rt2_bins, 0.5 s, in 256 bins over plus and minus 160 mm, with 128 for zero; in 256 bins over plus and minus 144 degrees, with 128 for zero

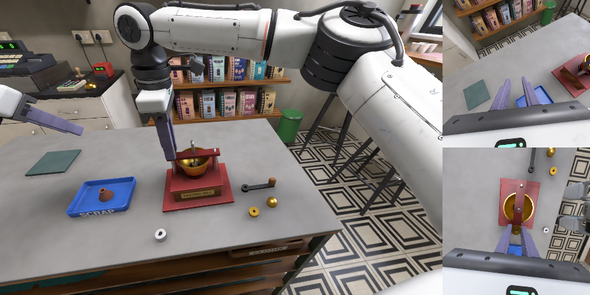R 511 -26 154, 0 0 -100, -97 23 0, 25. L 630 202 199, 51 -35 -79, -58 -82 0, 32. Base. Camera 150 -30 434, 73 -27 -63, -35 -94 0

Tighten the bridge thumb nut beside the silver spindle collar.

0 128 128 128 128 128 72 255 128 128 128 128 128 128 191 128 128 128
